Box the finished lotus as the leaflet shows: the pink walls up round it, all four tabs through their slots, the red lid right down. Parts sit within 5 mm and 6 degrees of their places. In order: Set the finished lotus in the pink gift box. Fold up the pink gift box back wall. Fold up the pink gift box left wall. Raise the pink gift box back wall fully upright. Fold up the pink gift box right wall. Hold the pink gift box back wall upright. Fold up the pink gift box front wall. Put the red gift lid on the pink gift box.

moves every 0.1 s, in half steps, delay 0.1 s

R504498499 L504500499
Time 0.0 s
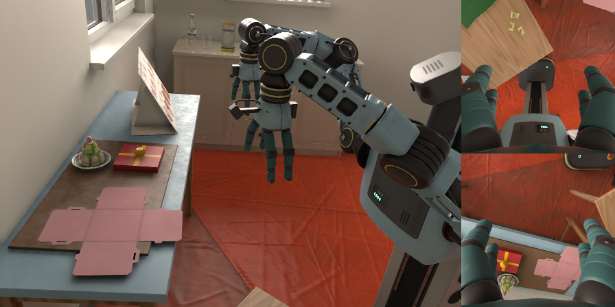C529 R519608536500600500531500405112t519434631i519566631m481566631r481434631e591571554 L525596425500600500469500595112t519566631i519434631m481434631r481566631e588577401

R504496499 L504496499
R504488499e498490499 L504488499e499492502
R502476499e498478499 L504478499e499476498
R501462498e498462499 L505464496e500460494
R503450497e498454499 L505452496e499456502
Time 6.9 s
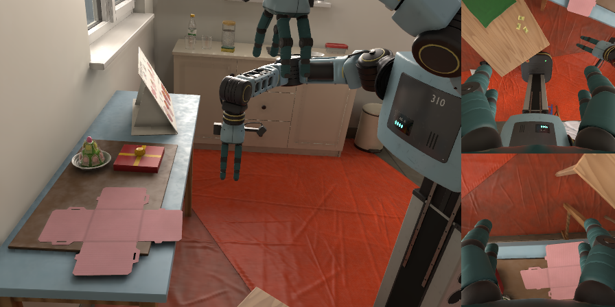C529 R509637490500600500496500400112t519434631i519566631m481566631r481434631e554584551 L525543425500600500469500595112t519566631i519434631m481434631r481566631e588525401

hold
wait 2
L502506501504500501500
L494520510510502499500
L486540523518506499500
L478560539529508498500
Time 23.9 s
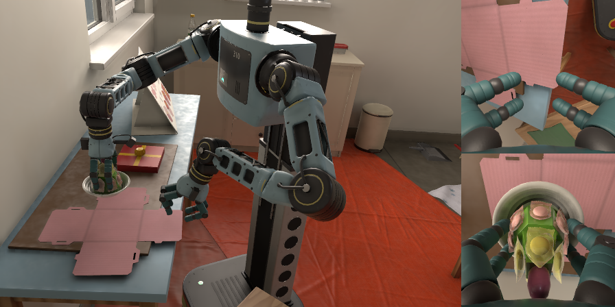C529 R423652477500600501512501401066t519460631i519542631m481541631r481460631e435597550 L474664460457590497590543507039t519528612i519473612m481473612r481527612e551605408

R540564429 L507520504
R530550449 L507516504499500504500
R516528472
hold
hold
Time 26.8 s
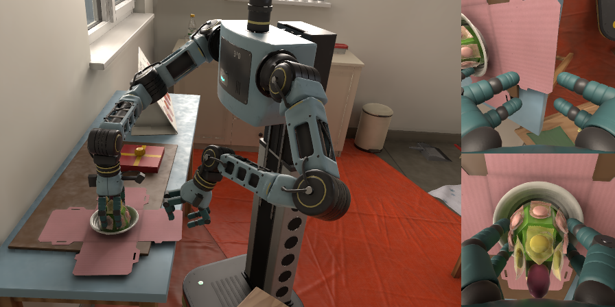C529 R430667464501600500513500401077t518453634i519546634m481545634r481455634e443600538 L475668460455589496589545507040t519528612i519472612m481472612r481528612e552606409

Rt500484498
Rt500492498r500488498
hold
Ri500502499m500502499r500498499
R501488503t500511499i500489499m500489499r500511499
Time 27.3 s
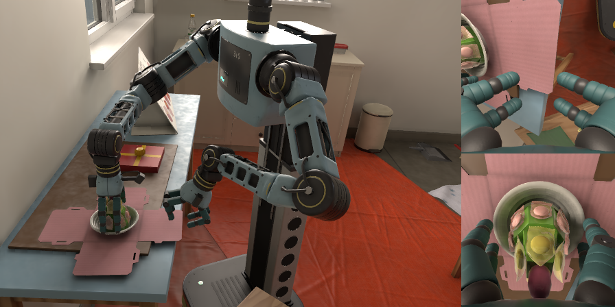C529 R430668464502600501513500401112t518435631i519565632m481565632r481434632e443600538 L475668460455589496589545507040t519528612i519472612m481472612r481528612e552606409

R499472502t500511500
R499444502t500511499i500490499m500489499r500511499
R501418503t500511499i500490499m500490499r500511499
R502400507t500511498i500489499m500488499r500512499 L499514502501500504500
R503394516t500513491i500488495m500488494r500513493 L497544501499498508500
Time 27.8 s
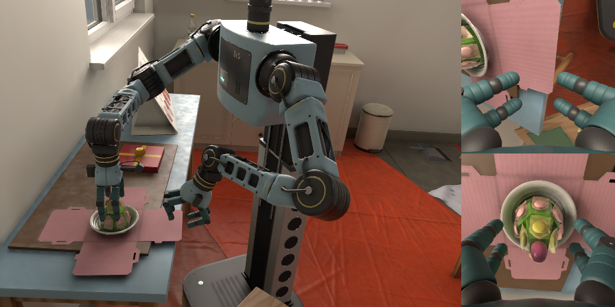C529 R430655464501600500513500401080t518453630i519550631m481549631r481451631e440597540 L475669460455589496589546507040t519528612i519472612m481472612r481528612e553606409

R504410537t500516485i500487488m500486488r500514487 L493560502499500510500
R507440568t500515484i500483483m500483483r500517483e465492562 L489556501
R508472595t500507493i500489491m500490491r500509492e465506587 L487534502
R510492611503496499500t500501500i500494498m500495498r500505498e469510601 L485516501499500502500
R515502608503484499500t500502497i500497495m500497495r500503495 L485498501
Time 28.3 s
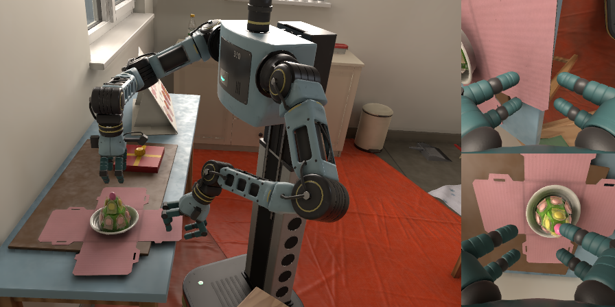C529 R431643478501600500514500401045t519470616i519531618m481531617r481469617e433596554 L473678460451587496587549507040t519528612i519472612m481472612r481528612e553610412

R518510599503464499500t500503498i500497498m500496498r500504498 L487484500
R522516585503448499500t500508495i500490495m500489495r500511495 L489470501
R522520575502436501500t500501499i500499497m500499497r500501498 L487464500
R522522566500432500500t500502499i500497498m500497498r500503498 L485456501
R521522564500430500500t500497500i500504500m500505500r500495500 L483448501494502500500
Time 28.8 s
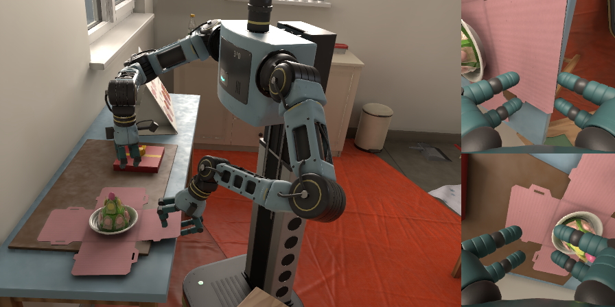C529 R435646496500600500548500412035t519474612i519526613m481525613r481475613e431597572 L470673460450587496586550507040t519528612i519472612m481472612r481528612e551609411

R519520557500436500500i500502499m500503499r500497499 L477440501492506499500t500498499i500503499m500503499r500497499
R516514547500448500500 L470438503490508499500t500494498i500508497m500508497r500492497e464498494
R510510533503464499500 L462444500492508499500t500491496i500514494m500514494r500486494e458498494
R507506517 L456454498496506501500t500490495i500515492m500515492r500484492
L454470498499504497500i500510495m500510495r500488494
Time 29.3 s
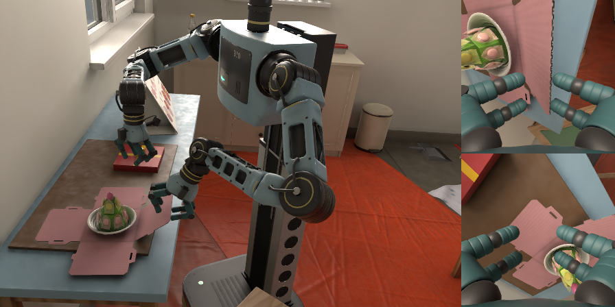C529 R438649505500600500576500435039t519472612i519528612m481528612r481472612e431596581 L463661460450587493587550500020t519520609i519484607m481484607r481518608e544608410

L456482498503502491500t500502500i500494501m500494501r500505501
L465492497503502486500t500502502i500494504m500494504r500506504
L473496499503502484500r500508504
L481496500503502486500i500501501m500501501r500499501
L489496501502500488500t500496498i500507497m500507497r500492496
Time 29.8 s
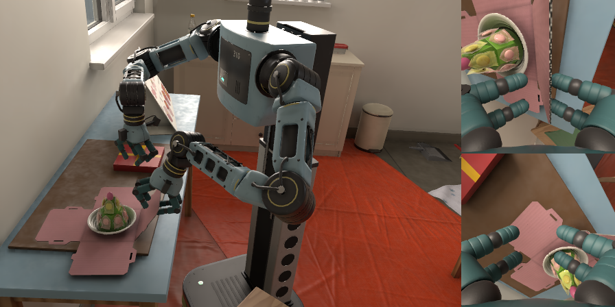C529 R438650505500600501576500435039t519472612i519528612m481528612r481472612e431596581 L456659459458591496591542500022t519519609i519481609m481481609r481521610e536610411

L494496498503498491500t500494496i500510494m500510494r500487493
L500498500504496495500t500492495i500512492m500512492r500486491
L500498500505492497500t500496497i500506496m500506496r500492495
L500498500504490499500t500497498i500504498m500504498r500495497
L498498499504490499500t500498498
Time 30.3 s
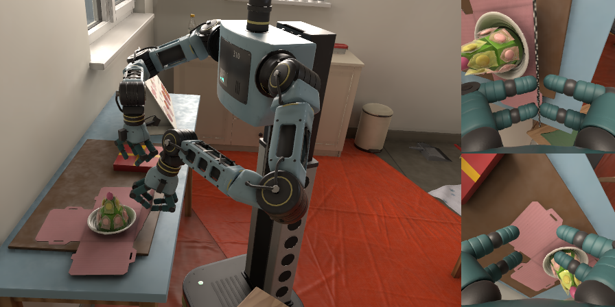C529 R438650505500600501576500435039t519472612i519528612m481528612r481472612e431596581 L455659459463593497593538505005t519513606i519492603m481493602r481509603e534610412

Lt500494497i500506498m500506499r500493498
L500502500i500506499r500493498
L500504500t500495498i500506499m500506499r500492498
Lr500492496
L499504502500500500500t500497499
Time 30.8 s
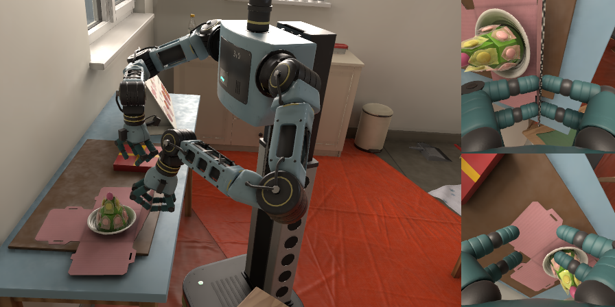C529 R438649505500600500576500435039t519472612i519528612m481528612r481472612e431596581 L455659459463593497592538508000t519509605i519495604m481495604r481507605e534611412

Li500505497m500506497
hold
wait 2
L500496506494500498500
L501488509490502499500
L503486505490506499500
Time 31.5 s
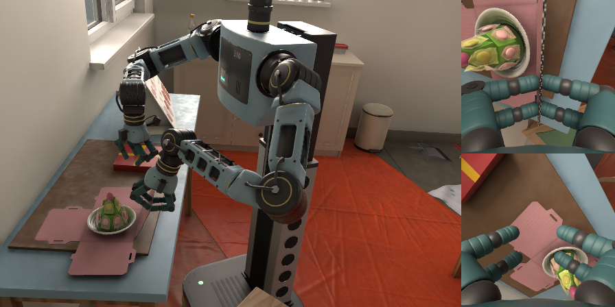C529 R438650505500600501576500435039t519472612i519528612m481528612r481472612e431596581 L454658459463593495593537507000t519509606i519495604m481495605r481508606e533611413

L506488496494514500500m500506495r500491493
L513494481496532501500i500506496
R504500501499498502500 L518498466497548501500
R514506496500486506500 L514500450500568500500i500506495
R528514492500470513500 L502500442500580500500m500505496
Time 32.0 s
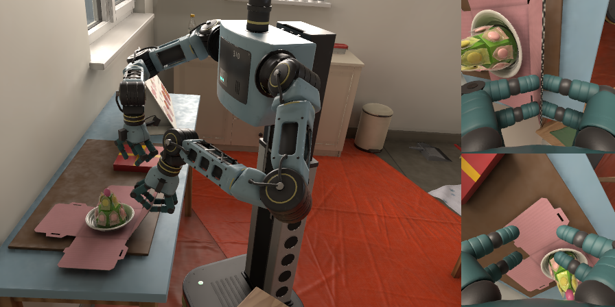C529 R438650505499600500577501437039t519472612i519528612m481528612r481472612e431596580 L456657455462593501591537483000t519508606i519495604m481495604r481508606e538605407

R547526486499448521500 L481496437500586500500
R561534482501430528500 L461496439500586500500
R568540478502418532500 L448496447500582500500i500505497
R573542478501414534500 L445496456500576500500
R573542478499414534500 L453496470499560502500
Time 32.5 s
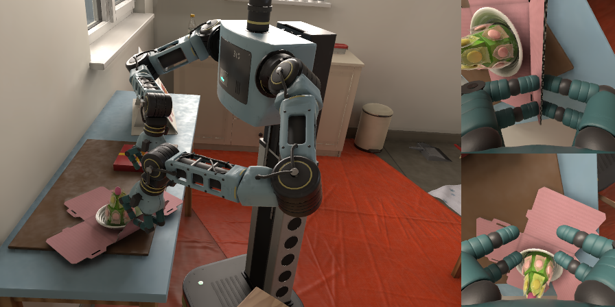C529 R450657500480598496596519481039t519472612i519528612m481528612r481472612e432599573 L449657443471593523565537433000t519508606i519495604m481495605r481508606e536597403

R574542480500416532500 L466496482500544500500i500505496
R574542480502416532500 L478502491503526497500
R571542482502418532500 L487508496504514493500
R560536484501428528500 L493508496504504493500
R546528488499444521500 L498504499i500506495
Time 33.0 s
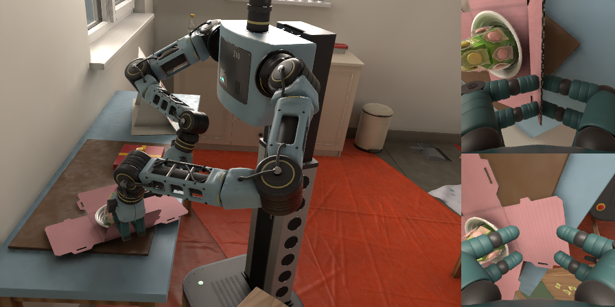C529 R464666495464591480582541539039t519472612i519528612m481528612r481472612e434601561 L443659440479593531551538423000t519508606i519495604m481495604r481508606e529599405

R527516494500466513500 Lt500498499r500491492
hold
hold
hold
R501530503497502503500
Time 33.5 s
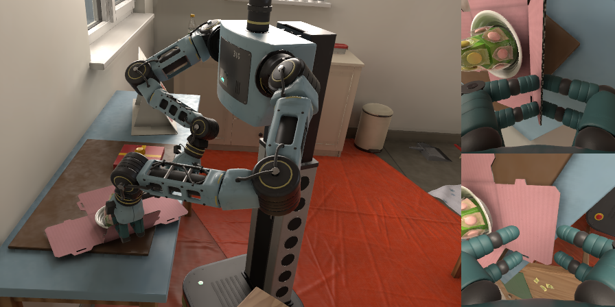C529 R467668494462589474573546551039t519472612i519528612m481528612r481472612e434601558 L443659440479593531552538423000t519509606i519495604m481495604r481508606e529599405

R501556503493504508500 L501498503
R498562499
R492546497
R489524494
R487508494 L501498504498502499500
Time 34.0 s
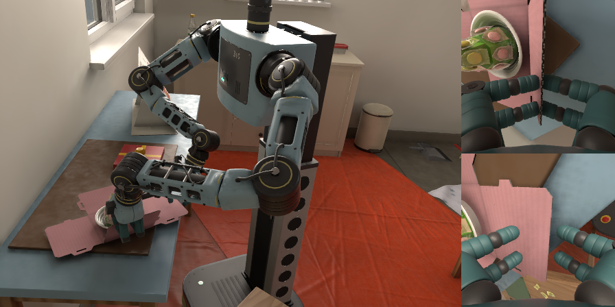C529 R466678493458587473572550548038t519472612i519527611m481528612r481472612e437605558 L443659440479593531552538423000t519509606i519495604m481495604r481508606e529599405

R489492494 L497500509491502495500
R489478494i500502501 L491500516482502490500
R487468496 L487496521477502486500
R485460495 L486492523476502484500
R487450496m500499499e484472497 L488490523474502483500
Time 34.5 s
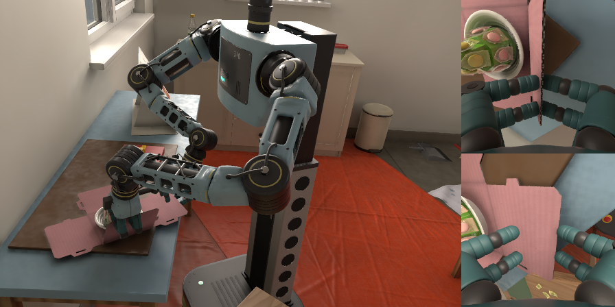C529 R464674492459587473572549549039t519472612i519528612m481528612r481472612e436603558 L441659442486597521553525419000t519508606i519495604m481495604r481508606e522599407

R487440494 L490490524474500483500r500490492
R483436488 L490492524474500483500
R475436481 L490494524474502483500
R465444478 L490496524474502483500m500505497
R456454473 L489498526474502483500
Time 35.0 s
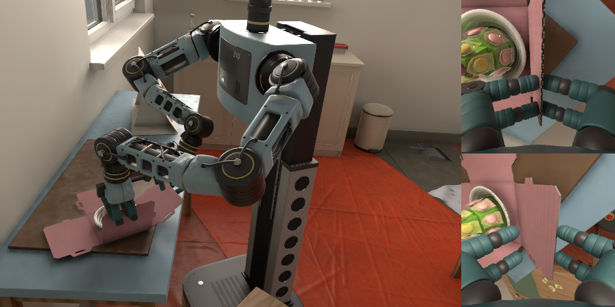C529 R460662489459587472572549549039t519472612i519528612m481528612r481472612e432596558 L439657446499600503555503417000t519508606i519495604m481495604r481508606e509599413

R451468469503500497500 L487498525474502483500
R450474467505500491500 L491498522476502484500
R450476467505500491500 L494500517482502490500
R454476468504500493500
R461478472504500495500 L503500505496500499500
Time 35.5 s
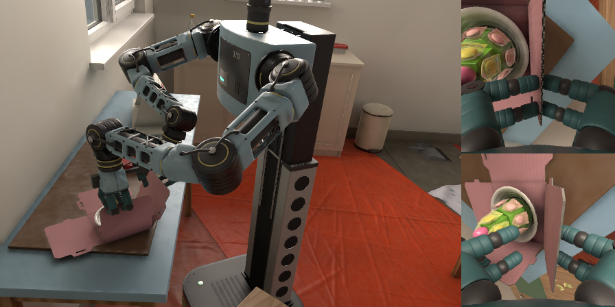C529 R449656482463590475574545550039t519472612i519528612m481527612r481472612e430590558 L437657449508599488554485417000t519508606i519495604m481495604r481508606e500598420

R468482477502500494500
R474488483
R479492487
R482494490
R482496490
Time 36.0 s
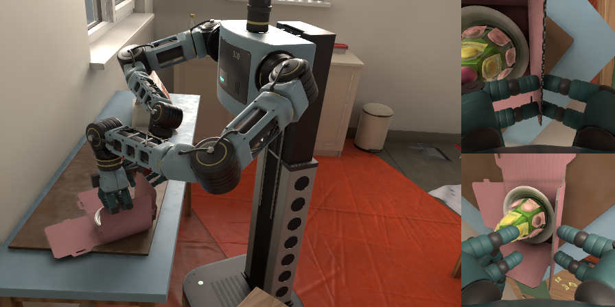C529 R443654477465591476575542551039t519472612i519528612m481527612r481472612e429588557 L437657449508599488555485418000t519508606i519495604m481495604r481508606e500598420

R482496490m500501501
R484496491
hold
R497498497
hold
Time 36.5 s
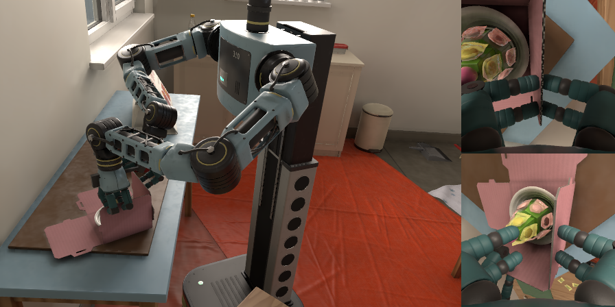C529 R440653476465591476575542550040t519472612i519528613m481529613r481472612e429588557 L437657449509599487555485418000t519508606i519495604m481495604r481508606e500598420

Ri500499499m500499499 L503500503500502500500
hold
R500498500 Lr500490491
R504486506 L507494504496502505500e503492492
R510474514501504498500m500499499 L510488508495502509500
R510466533504518489500 L508486507495508509500
R504466552507534479500i500499499m500498499 L501490504496516505500
R494474563508548469500 L485496499499532502500
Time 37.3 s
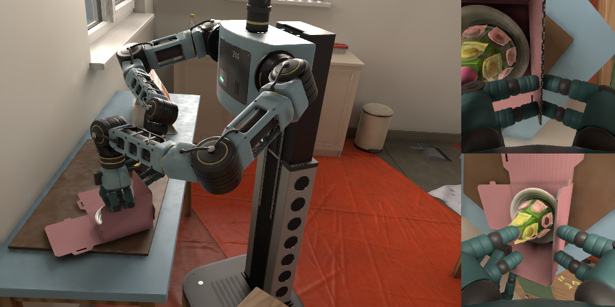C529 R441649479467592479579539547039t519472612i519528612m481528612r481472612e428586560 L437655450504599485554485417000t519508606i519495604m481495605r481508606e500597418

R489482566510556463500m500499500 L472498497500548500500
R484490566511560461500m500501500 L459498497500564500500
R482492566511560461500 L453498501500576500500
R479496563510560463500 L450496505500584500500
R475504561506560462500 L450496511499586502500
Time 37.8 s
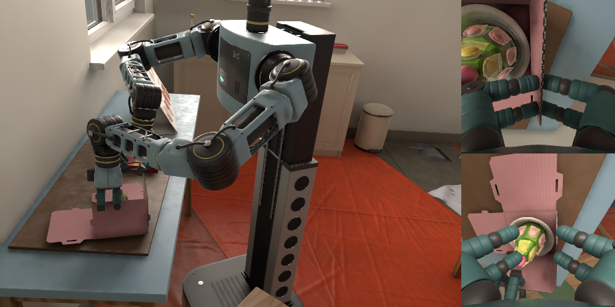C529 R439646493487599494599513511039t519472612i519527611m481528612r481472612e427587571 L430655449498599484516485402000t519508606i519495604m481495605r481508606e497594420

R464520551499562464500 L451496520499588502500
R453536541492562466500 L453496527499588502500
R442548534487562468500 L456496532499588502500
R439556530485560470500 L461496535501586503500i500505496
R437558530483562469500e518520552 L468498538501580503500
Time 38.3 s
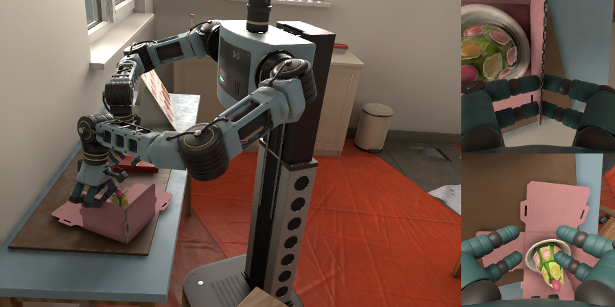C529 R430652502512599491593486466039t519472612i519527611m481528612r481472612e430592584 L419655454489599489453485413000t519508606i519495604m481495605r481508606e492592424

R438558528482562471500 L475498538499572502500
R438556528482562471500 L483498532500558500500
R442556529482560473500 L489498526500544500500
R449548525485552476500 L494502517497526497500
R462536519487540483500 L496508513493512496500
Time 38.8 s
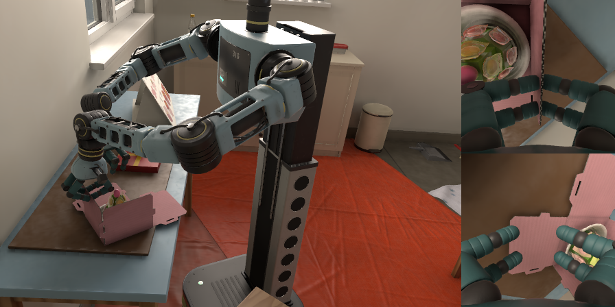C529 R417665508525592470563461433039t519472612i519527611m481528612r481472612e434597593 L414655461486599495419485443000t519508606i519495604m481495605r481508606e488591428

R477520511492524491500 L497508508493502496500
hold
R500502500498504499500
hold
Lt500498499
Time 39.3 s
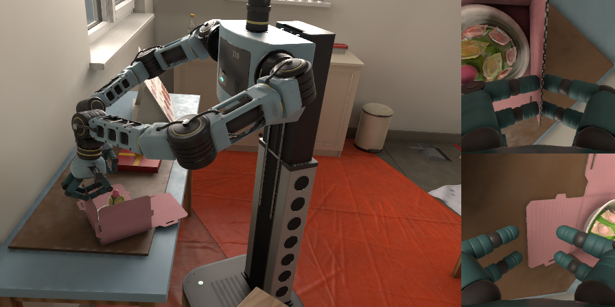C529 R412668510526589463550455427039t519472612i519527611m481528612r481472612e435598594 L413657463488599492418485445000t519509606i519495604m481495604r481508606e487591431

R504500499 L504498499
R509510497497502497500 L506494496503500503500
R515522494491506495500 L509490492506500506500
R516532490491506495500 L510488489510500508500m500506496
R514534490 L510486489512500508500i500505497
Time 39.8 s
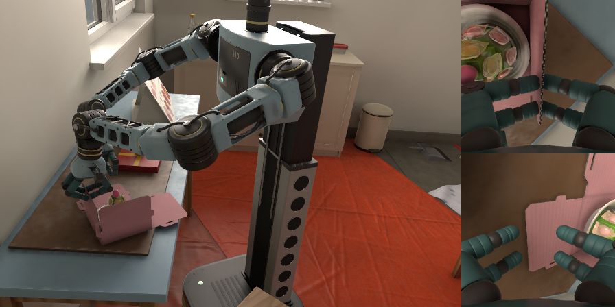C529 R414671509527587459548451427039t519472612i519527611m481528612r481472612e437600594 L413656462486599494418485445000t519509607i519495604m481495604r481508606e489591428

R513526487
R513516485
R515506480 Li500505496
R519498475
R518484477 L501500504497502497500
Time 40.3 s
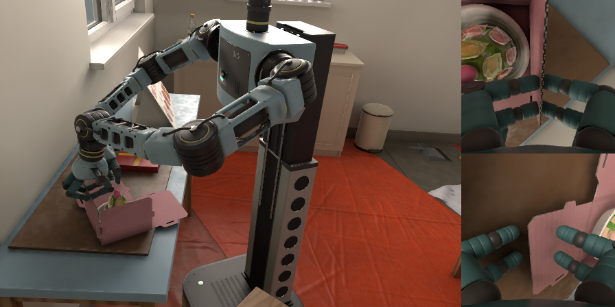C529 R416676506527587458547450427039t519472612i519527611m481528612r481472612e437603592 L414655461483599498419485444000t519509607i519495604m481495605r481508606e491592425

R515472480 L498504506493502496500
R512464483 L497510509489500494500
R512458483 L496512511487500494500
R519446475502500501500e486480491
R527436463504500501500 L501504504
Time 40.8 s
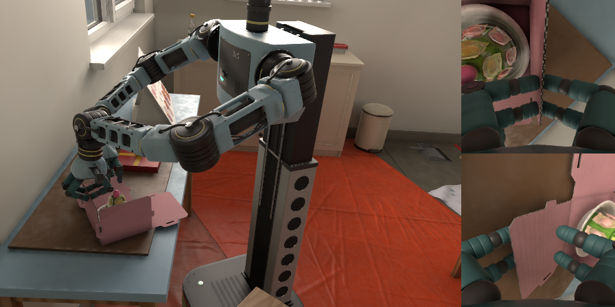C529 R419669501527587458547450427039t519472612i519527611m481528612r481472612e436601591 L413657462487599492418485445000t519509607i519495604m481495604r481508606e487591430

R535432453505500504500 L504502501
R537436445507500504500
R537448445507500504500
R533462450507500504500
R531474458505500504500 Lr500490491
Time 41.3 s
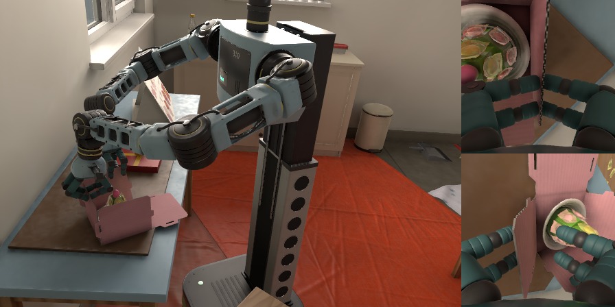C529 R426657491524589462548455425039t519472612i519527611m481528612r481472612e432597584 L413657463487599492418485445000t519509607i519495604m481495604r481508606e487591431

R527482465505500504500 Li500505497
R520488473
R516492478
R515494480
R515496482
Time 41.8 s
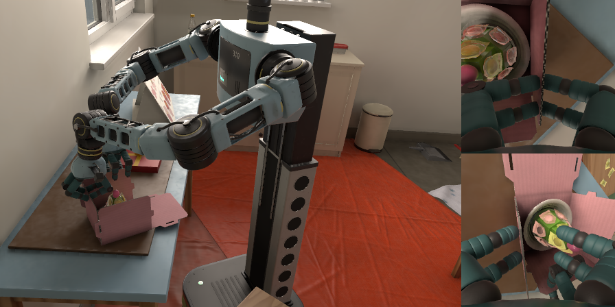C529 R430653484522591464549458423039t519472612i519527611m481528612r481472612e431597579 L413657463487599492418485445000t519509607i519496604m481495604r481508606e487591431

R515496482
R514498484
hold
hold
Lt500498498
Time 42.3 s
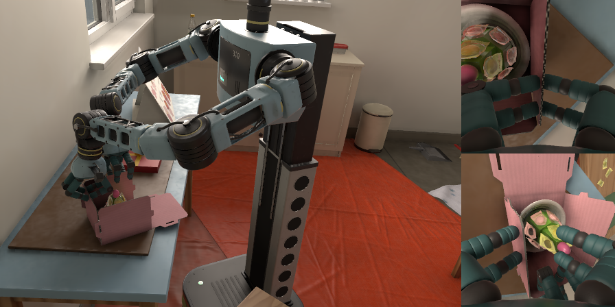C529 R432653481522591464549458423039t519472612i519527611m481528612r481472612e431597576 L413657463487599492418485445000t519509607i519496604m481495604r481508606e487591431

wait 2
R494480513 Lm500505497
R486462531499496502500
R480462561501484509500
R487478582504470518500e495470559
R516504579508450532500e497474547
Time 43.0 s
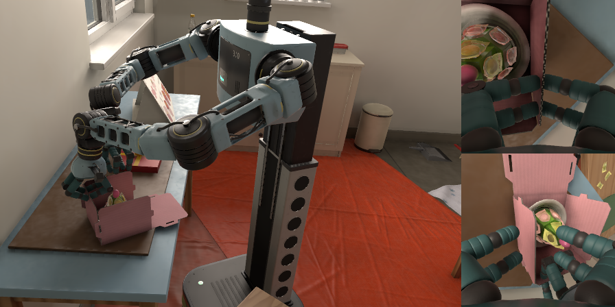C529 R430648489521592466556461427039t519472612i519527611m481528612r481472612e430594583 L413657463487599492418485445000t519509606i519496604m481495604r481507606e487591431

R549522563511432544500
R572534549513422551500
R581538542514418553500 L504500499
R583540530512418552500
R587542512512418552500
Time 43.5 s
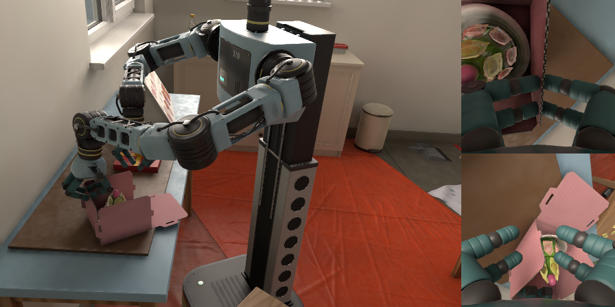C529 R442655501500598480595493468039t519472612i519527611m481528612r481472612e430592586 L413657463487599492418485445000t519509606i519496604m481495604r481508606e487591431

R589542492511420554500
R592544476511422554500
R594544466511422556500
R592544465510424554500
R580536470508434547500
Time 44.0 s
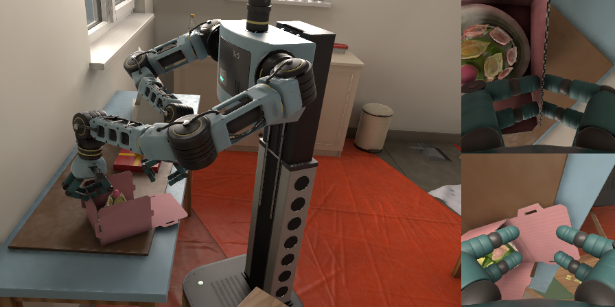C529 R461665496471594481590533527039t519472612i519527611m481528612r481472612e432598567 L413657463488599492418485445000t519509606i519496604m481495604r481508606e487591431

R560528478505450535500
R538516487504470520500
hold
R506502500501496503500
R502500501
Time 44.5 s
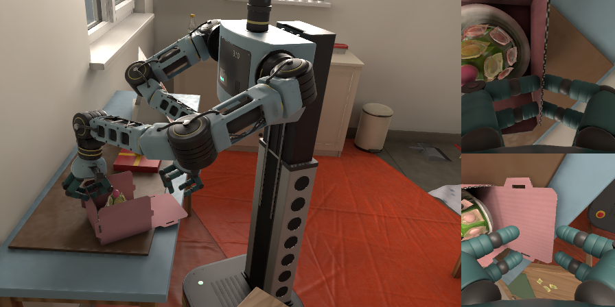C529 R468668493461589476575546548039t519472612i519527611m481528612r481472612e435601556 L413657463488599492418485445000t519509606i519496604m481495604r481507606e487591431

hold
R502504501
R501530498496500505500
R499556496495500509500
R494560494
R492546493496500505500
